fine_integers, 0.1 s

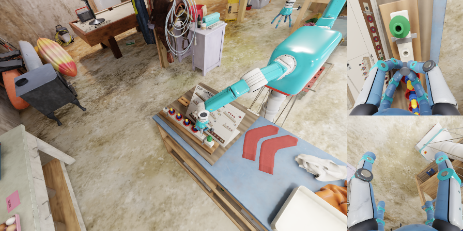R 310 -374 1235, 1 1 -100, 1 100 1, 126, tips 0 -73 123, 72 0 123, 0 72 123, -72 0 123. L 181 767 981, 1 0 -100, -61 79 -1, 16, tips 0 14 123, 15 0 122, 0 -15 123, -14 0 123. Base. Camera -177 1185 1849, 54 -33 -78, -65 -74 -14
30995,-37402,123532,219,31291,230,12610,0,-7259,12320,7243,0,12326,0,7242,12326,-7246,0,12324,18098,76656,98085,-10073,29615,-110,1562,0,1417,12272,1476,0,12248,0,-1485,12281,-1421,0,12333,0,0,0

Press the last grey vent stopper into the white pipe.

30981,-37436,123533,220,31284,228,12610,0,-7253,12323,7235,0,12329,0,7235,12329,-7235,0,12329,17841,77080,96475,-12365,28732,-91,64,0,922,12004,778,100,11949,0,-960,12062,-798,100,12040,-20,0,1
